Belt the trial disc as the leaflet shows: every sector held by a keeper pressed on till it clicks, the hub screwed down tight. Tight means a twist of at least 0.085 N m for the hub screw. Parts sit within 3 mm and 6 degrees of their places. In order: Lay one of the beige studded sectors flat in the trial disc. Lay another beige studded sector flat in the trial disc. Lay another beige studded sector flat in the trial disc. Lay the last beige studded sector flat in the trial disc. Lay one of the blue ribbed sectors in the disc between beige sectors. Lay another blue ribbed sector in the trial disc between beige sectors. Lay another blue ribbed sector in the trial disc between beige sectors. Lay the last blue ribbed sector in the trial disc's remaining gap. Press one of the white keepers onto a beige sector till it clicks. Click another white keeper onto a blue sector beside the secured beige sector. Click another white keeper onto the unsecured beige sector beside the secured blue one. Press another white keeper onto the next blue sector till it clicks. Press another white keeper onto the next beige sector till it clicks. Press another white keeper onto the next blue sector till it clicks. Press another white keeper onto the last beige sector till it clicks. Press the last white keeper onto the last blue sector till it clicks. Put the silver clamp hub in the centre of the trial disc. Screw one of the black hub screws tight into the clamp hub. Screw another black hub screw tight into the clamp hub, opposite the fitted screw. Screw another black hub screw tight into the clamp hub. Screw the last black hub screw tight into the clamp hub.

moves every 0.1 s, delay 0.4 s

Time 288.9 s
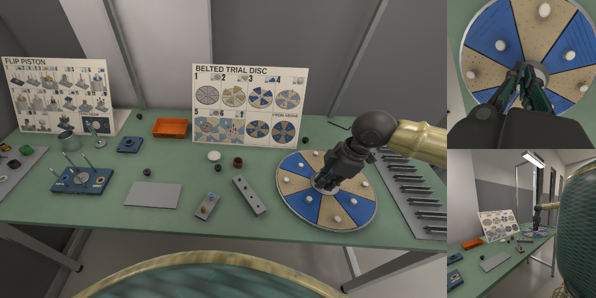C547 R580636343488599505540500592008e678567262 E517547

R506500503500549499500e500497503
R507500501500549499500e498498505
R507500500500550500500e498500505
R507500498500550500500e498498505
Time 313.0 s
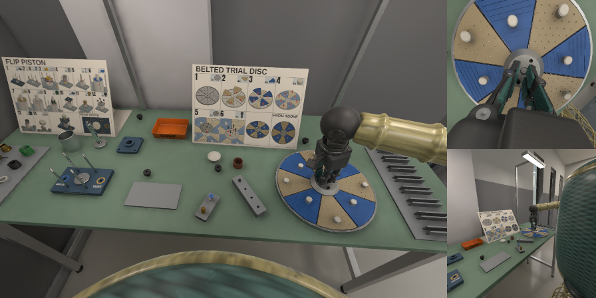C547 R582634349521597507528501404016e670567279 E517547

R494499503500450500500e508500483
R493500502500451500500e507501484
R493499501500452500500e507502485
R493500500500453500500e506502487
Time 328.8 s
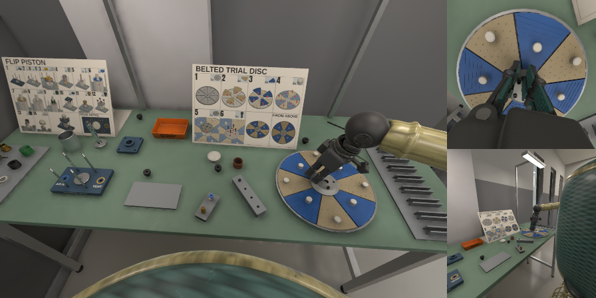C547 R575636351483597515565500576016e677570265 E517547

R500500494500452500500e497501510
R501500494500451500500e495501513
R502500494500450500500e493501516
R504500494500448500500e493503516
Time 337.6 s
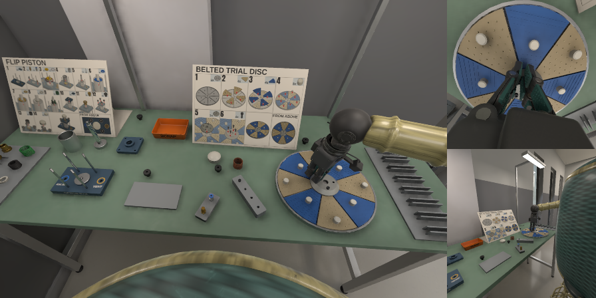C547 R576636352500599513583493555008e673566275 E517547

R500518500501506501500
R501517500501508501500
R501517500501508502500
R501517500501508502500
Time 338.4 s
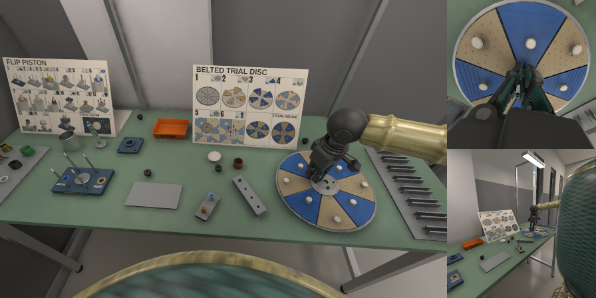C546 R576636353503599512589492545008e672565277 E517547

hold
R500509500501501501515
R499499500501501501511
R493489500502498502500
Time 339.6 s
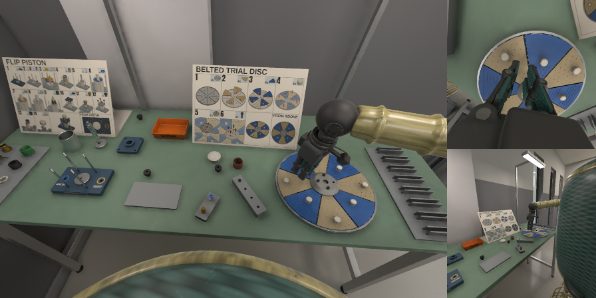C547 R557630351495599512574496568019e665562287 E517547

R437499498500470505500e464507541
R445499498500474505500e466508535
R456501498500479504500e472507527
R473507499500487502500e483510517
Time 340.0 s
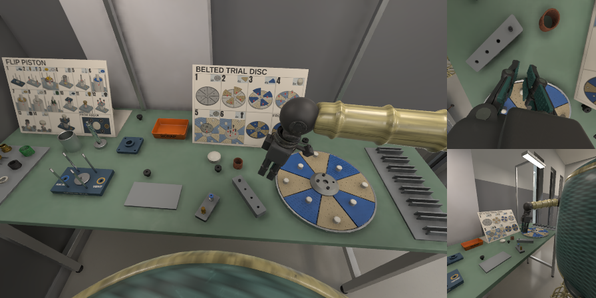C547 R529629350484598507535499594019e651564307 E517547

R488511500501494501500
R496509501501498501500
R499504500
R500500500
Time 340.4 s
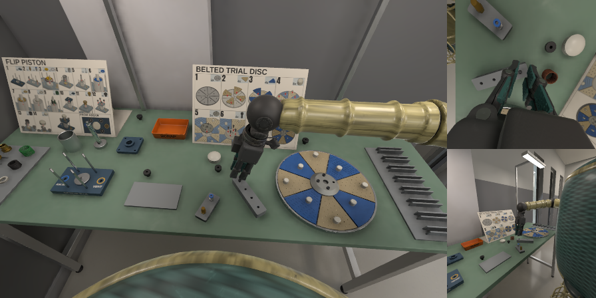C547 R510630349479598501505500600019e639567319 E517547

hold
R500501500
R500506500
R500511500
R500512500
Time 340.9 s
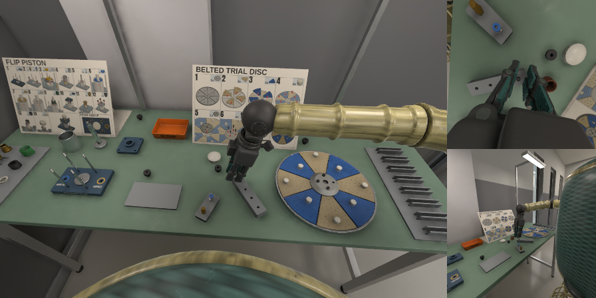C547 R509633350478597501503499600019e638569319 E517547

R500510500
R500506500
hold
hold
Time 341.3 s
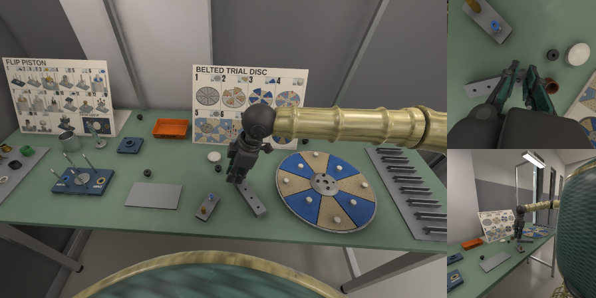C547 R509636350478597501503499600019e638570320 E517547

R500500500500500500481
hold
hold
hold
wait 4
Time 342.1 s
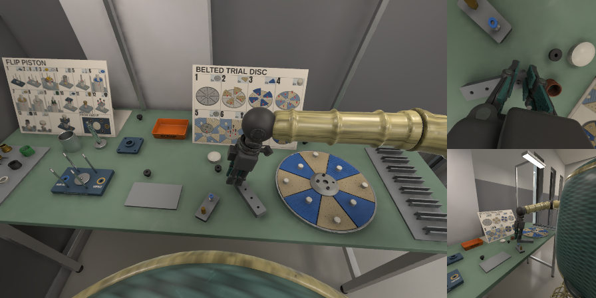C547 R509638350478597501503499600019e638571320 E517547

R499499499
R499492500e500500500
R500484500
R501478500500499500500
R504475499500497500500e503487496
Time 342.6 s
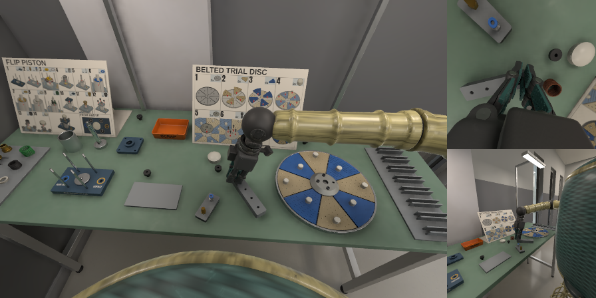C547 R509638350478597501503499600008e638571320 E517547

R512479499499493500500e509491491
R523486498499487500500e518497484
R536492497500480500500e526503476
R547497495500473500500e532508469
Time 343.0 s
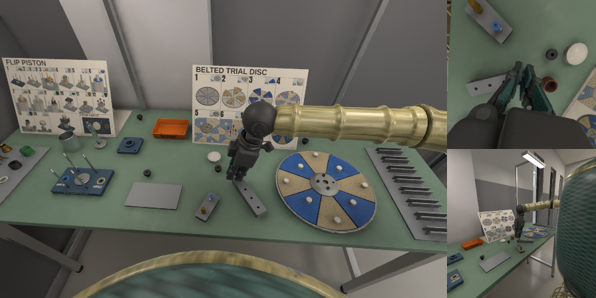C547 R510631350477597501502499600008e639567319 E517547

R556499495499468500500e534507464
R562499495499465500500e534507461
R565499494500463499500e531508461
R565499494500463499500e528505462
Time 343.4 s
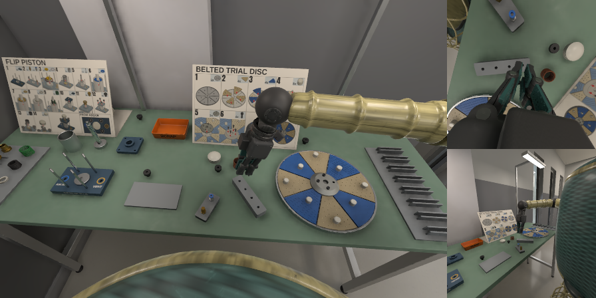C547 R525625348478597495473499596008e650567309 E517547

R564500494499463499500e523503465
R565500495499463499500e521500465
R563500495500463499500e519501466
R560499495500465499500e516502469
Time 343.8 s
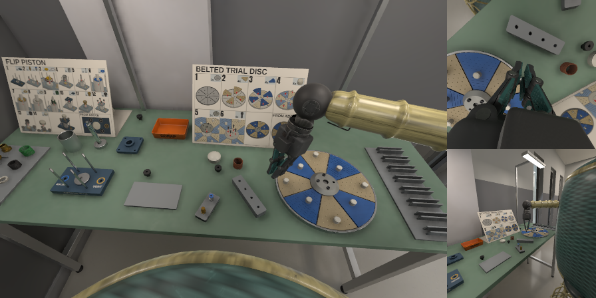C547 R548624346482597486433499574008e663570292 E517547

R551500496500471498500e512501475
R540502497500477498500e509499480
R524507498500485499500e505503488
R511512499500493499500
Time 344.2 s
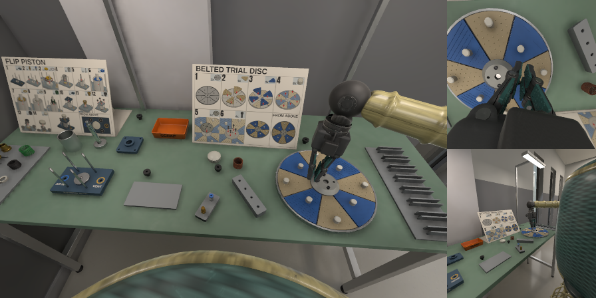C547 R576624344492597479404499529008e672571276 E517547

R504509501
hold
R499500500500500500500
hold
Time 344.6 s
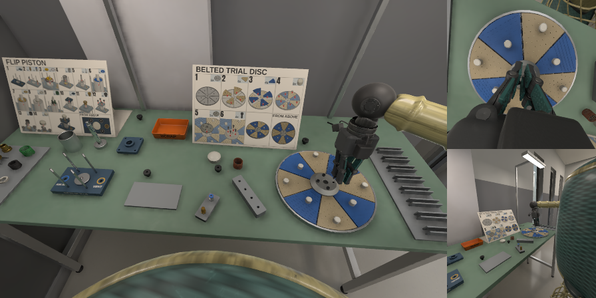C547 R590626343500598478400500500008e675572270 E517547

hold
R500502500
R500504500
R500505500
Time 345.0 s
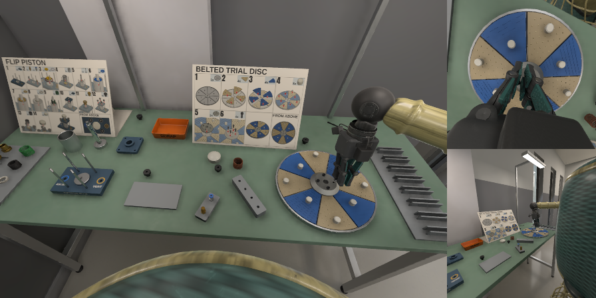C547 R591628343500598478400500499008e675572270 E517547

R499506500
R499506500
R499505500
R500505500
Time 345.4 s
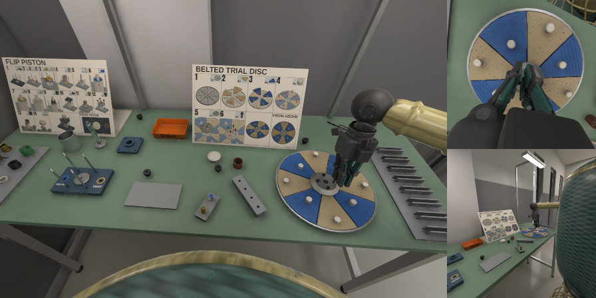C547 R591630343500598478400500499008e675573270 E517547

R500506500
R500506500
R499505500
R499504500
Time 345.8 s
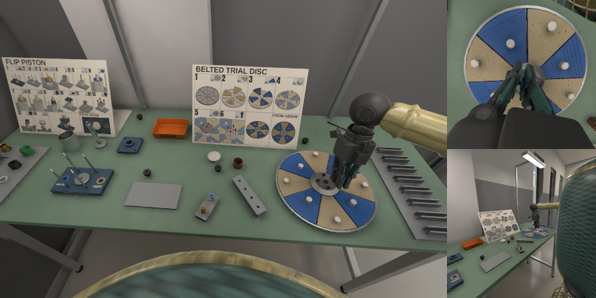C547 R591632343500597478400500499008e675574270 E517547

R499503500
hold
R500500500
hold
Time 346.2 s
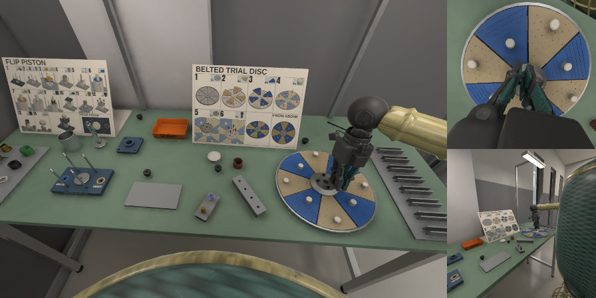C547 R591634343500598478400500499008e675574270 E517547

hold
R499500500
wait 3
R499500500500501500500
R499500500500504500500
R497500500500515500500
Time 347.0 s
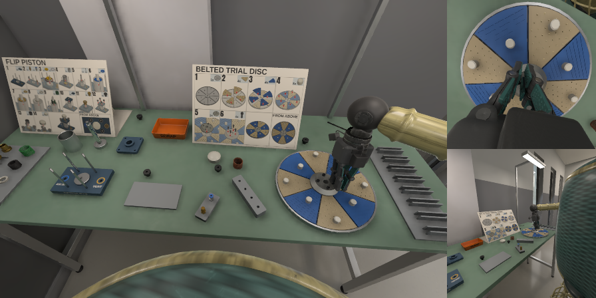C547 R591634343500598478400500499008e675574270 E517547

R495500501500528500500
R494501502500542500500e505504489
R493501503500551500500e507506485
R493501505500554500500e507503483
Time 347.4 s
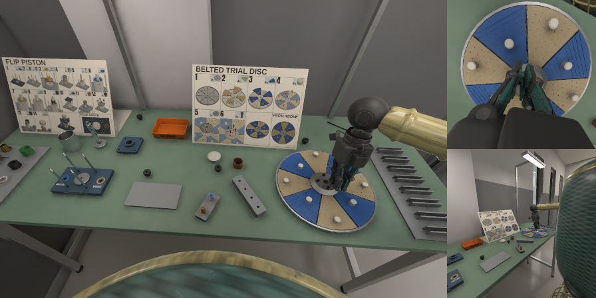C547 R590634343497598478401500515008e675574269 E517547

R494501506500553500500e506500483
R496501506500552500500e505499484
R497501507500551500500e506499483
R498501507500551500500e505499485
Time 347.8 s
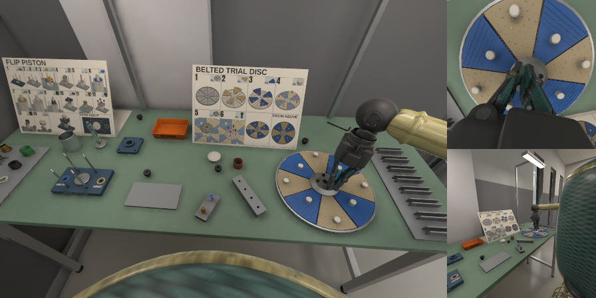C547 R588634344484597485430500571008e677575264 E517547

R500501507500550500500e504498487
R501501507500548500500
R502501506500547500500e502499493
R503501505500547500500e500501497
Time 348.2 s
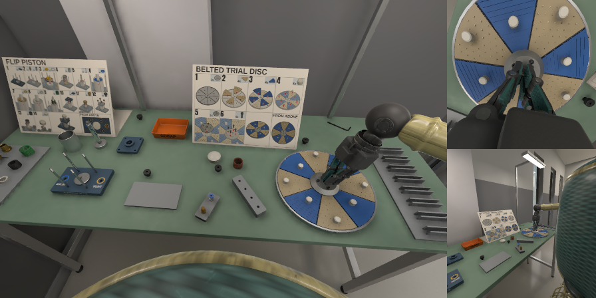C547 R587634347477597500498499600008e680574257 E517547

R504501504500546500500e500502499
R504501503500546500500e500501501
R505501502499547500500e498498506
R505501501499546500500e498497508
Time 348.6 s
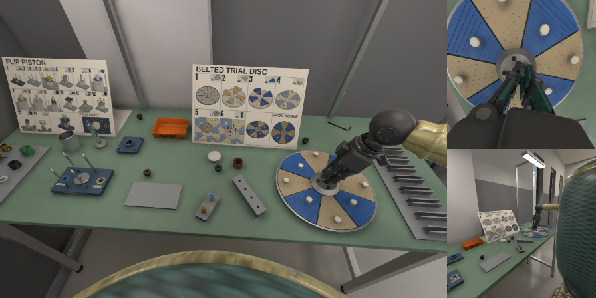C547 R588634350483597515564499577008e681573254 E517547

R506500500500546500500e496499511
R506500499500548500500e496501513
R506500497500549500500e495501515
R505500496499549500500
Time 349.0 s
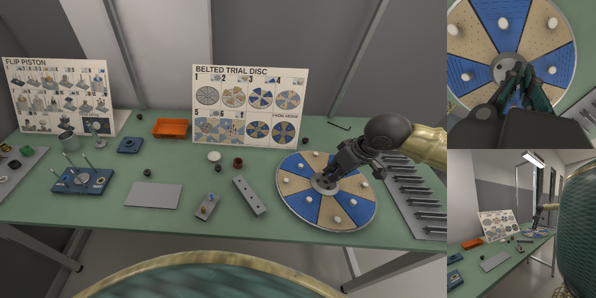C547 R590634351496597523598500519008e680572256 E517547

R505500495499550501500
R504500494500551500500e495501516
R503500493500551500500e494504516
R501500493500546500500e493503516
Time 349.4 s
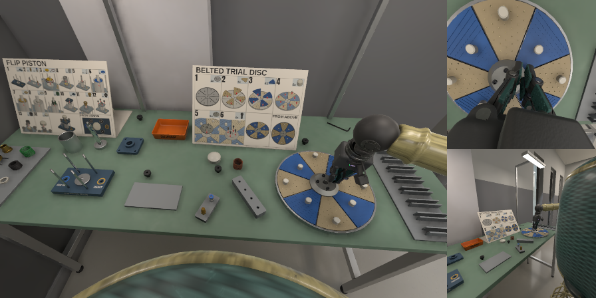C547 R593635351512597520586500450008e678573262 E517547

R500500493500540500500e495502512
R499500495500528500500
R499500497499513500500
hold
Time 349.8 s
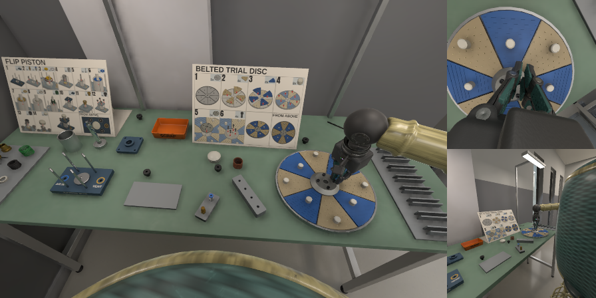C547 R595634348522597508530501405008e676573268 E517547

hold
R499500500500498500515
R499499500500495500508
R499499502499483500500
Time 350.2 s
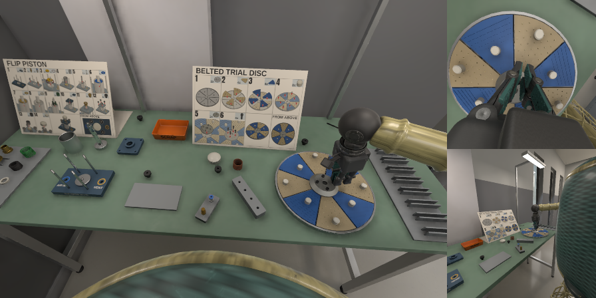C547 R595636347523597502505501400008e675575270 E517547

R498499504499471500500
R497500505500459500500
R496500506500452501500
R495499505500449501500
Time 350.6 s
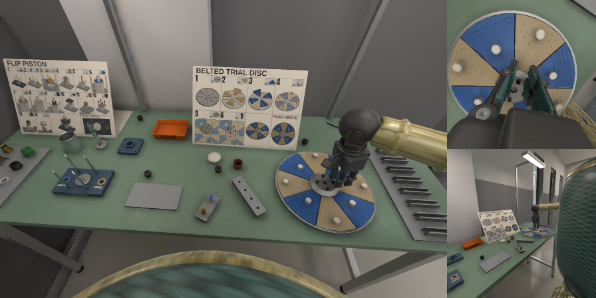C547 R595636348522597504516501401015e675574270 E517547

R495499504500449500500
R494500504501450500500e507511481
R493500503500451500500e507514483
R494501501500452500500
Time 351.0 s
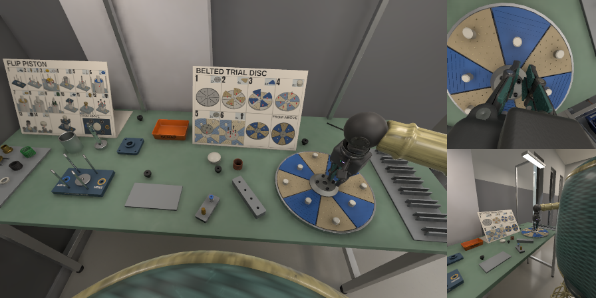C547 R594636350515597517574500432016e677571264 E517547

R493500500500453501500e503502486
R492500498500454501500e503504489
R494499498500454500500
R495499497500454500500e501499495
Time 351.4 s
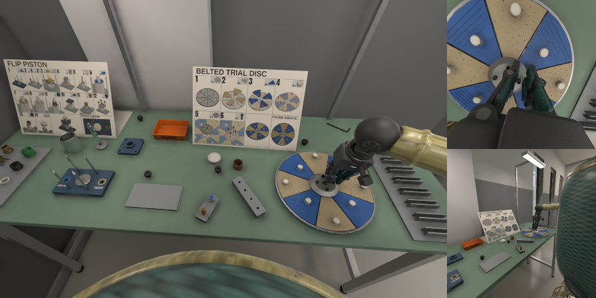C547 R591637351501597523600499499016e679575258 E517547

R494500495500454500500e501503497
R495499495500454500500e500503499
R497500495500454501500e500501504
R497501494500454500500e499502506
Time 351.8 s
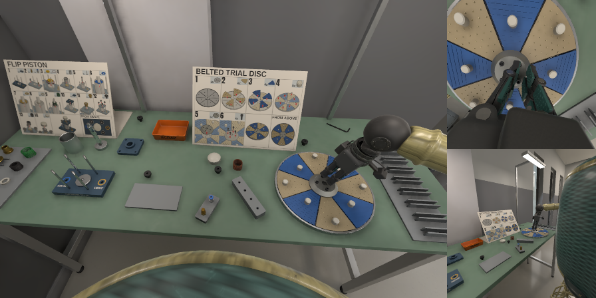C547 R588636350486597518578500562016e680574255 E517547

R498500494500452500500e498502510
R499500493500451500500e497501512
R501500494500450500500e496500514
R502500493500449500500e495500516
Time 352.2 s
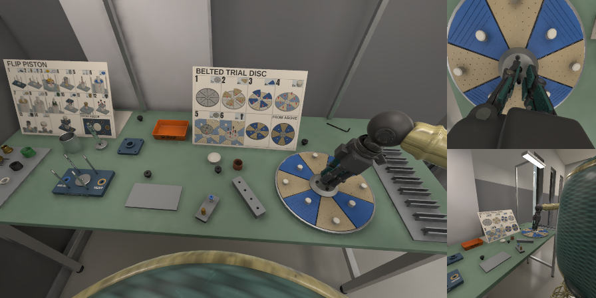C547 R587636348478597505521499598016e680575256 E517547

R503500494500447500500e495500517
R504500495500446500500e494499518
R506500496500445499500e494500518
R507499497500445499500e494498516
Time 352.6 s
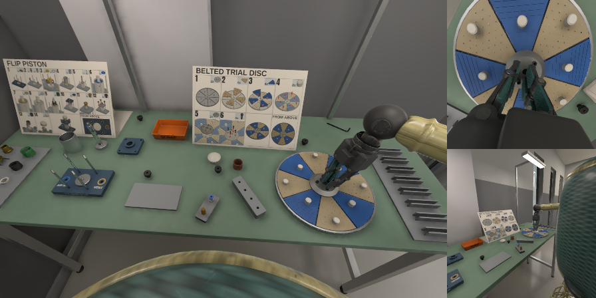C547 R588636345480598490449499586016e678575261 E517547

R507499499500445499500e495499515
R507499500500446500500e494497513
R506500501499451500500e495497511
R505500502500460499500e496497508
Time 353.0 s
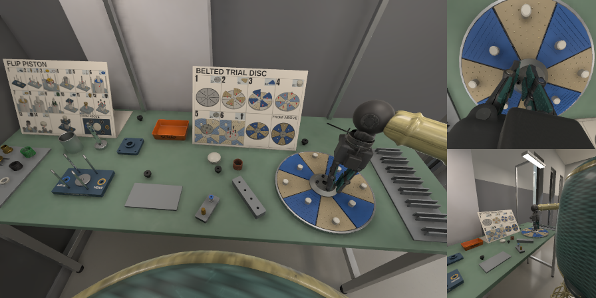C547 R591636343497598479401500513016e676575268 E517547

R502500502500474499500e498498505
hold
R500500500500498500500
hold
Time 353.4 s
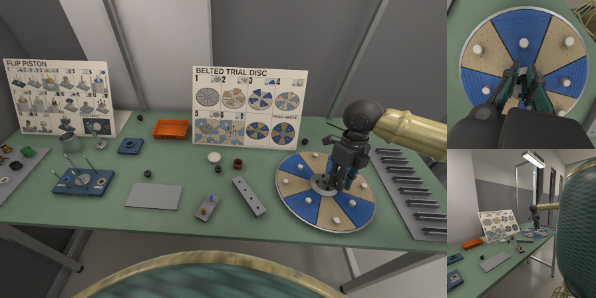C547 R593636343510598481411500454016e674574272 E517547

R500500500500500500484
R499499500500501500500
R499499500500503500500
R498500499500513500500
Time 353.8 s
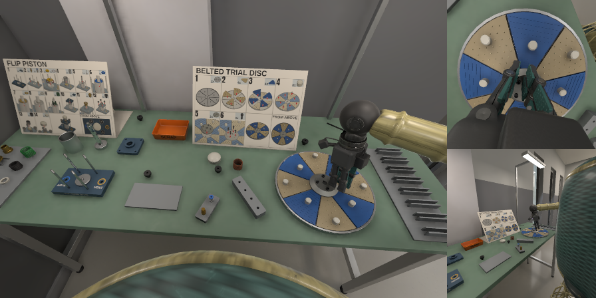C547 R593636344512598482416500445016e674574272 E517547

R496500498500525500500e503502495
R495500498500538500500e503505494
R493500499500548500500e504504492
R492500500500554500500e506502488
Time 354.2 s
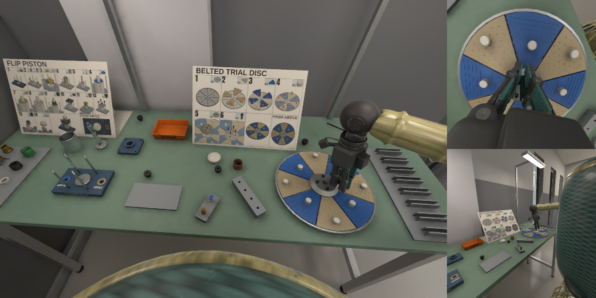C547 R593636343510598480410500457008e674574272 E517547

R492500502500555500500e506502486
R493500503500555500500e506501485
R494500505500555499500e506500485
R495500506500554499500e507500483
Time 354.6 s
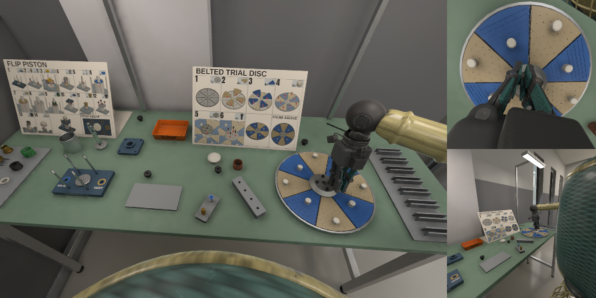C547 R590636343496598478401500517008e676575269 E517547

R496500507500553500500e506500483
R497500507500552500500e506500484
R499500507500551500500e504500487
R500500507500549499500e505499487
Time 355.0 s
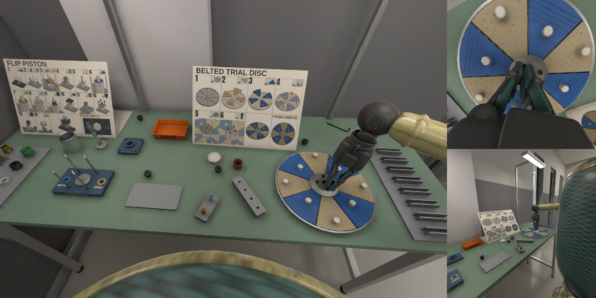C547 R588636345481597488444500583008e678575262 E517547

R501500506500547499500e503499491
R502500506500546500500e502498493
R503500505500546500500e501499496
R504500505500546500500e500499499
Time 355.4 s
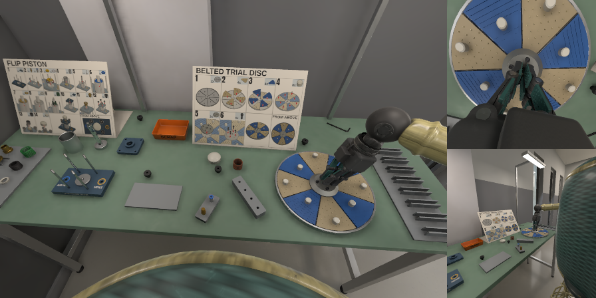C547 R587636348478597504516499599008e680575256 E517547

R505500504500546500500e499498502
R506500503499546500500e500498503
R506500502499546500500e499500507
R506500500500546500500e497499509
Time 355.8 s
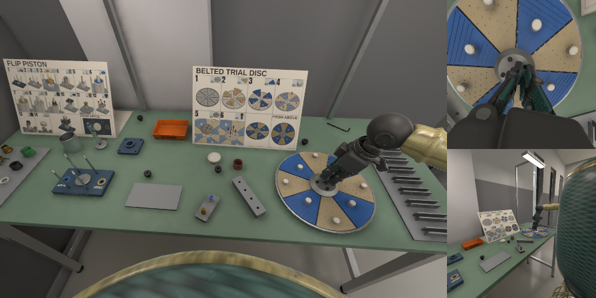C547 R588636350485597518575499566008e681575254 E517547

R506500499500547500500e497497511
R506500498499548500500e497500513
R506500497499549500500e496501515
R506500496500549500500e494502517
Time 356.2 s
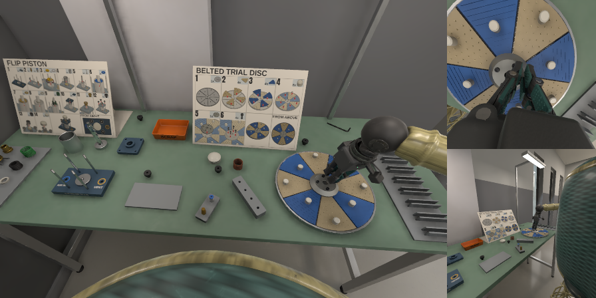C547 R591636351499597523600500504008e680574257 E517547

R505500495500551500500
R504500494500552500500e494501517
R503500493499549500500e495503515
R501500494500542500500e496502512
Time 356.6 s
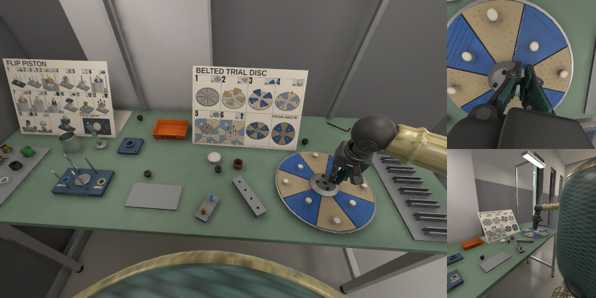C547 R594636350514597518578501437008e678574263 E517547

R500500495500530500500e497502508
R500500498500514500500
R500500499500504500500
hold
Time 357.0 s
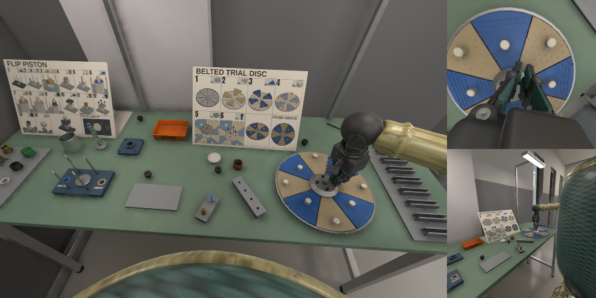C547 R595637348522597505518501402008e675575269 E517547

hold
R500499500500499500514
R499498501500495500508
R499498502500484500500
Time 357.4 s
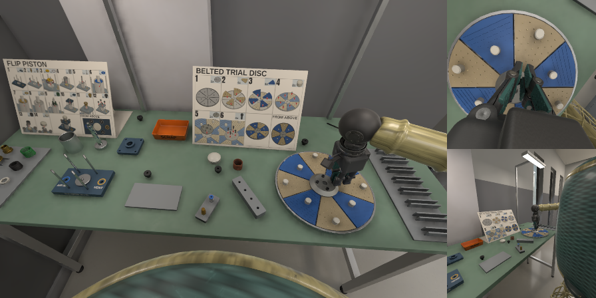C547 R595636347522597502505501400008e675575270 E517547

R499499504500471500500e503500493
R498500505500459500500e504501489
R496501506500452500500e505500487
R495500505500449500500e506499484
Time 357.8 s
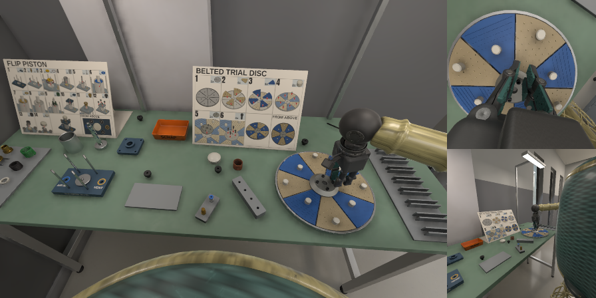C547 R595636348522597505521501402016e675574269 E517547

R494499504500450500500e506498482
R493500503500451500500e507499483
R493500502501451501500
R493499502501452501500e505500483
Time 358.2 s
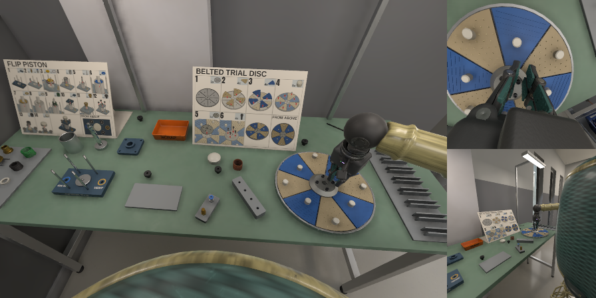C547 R594637350514597518580500440016e677575264 E517547

R493500500500453500500e505502486
R493499499500454500500e504502489
R494499498500454500500e502501492
R494500497500454500500
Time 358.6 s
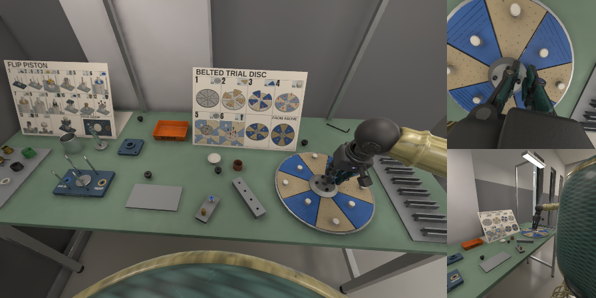C547 R591637351500597523600500498016e680574257 E517547

R495501496500454500500e500501498
R496500495500454500500e500503500
R496500494500454501500e500503503
R497500494500454500500e498502508
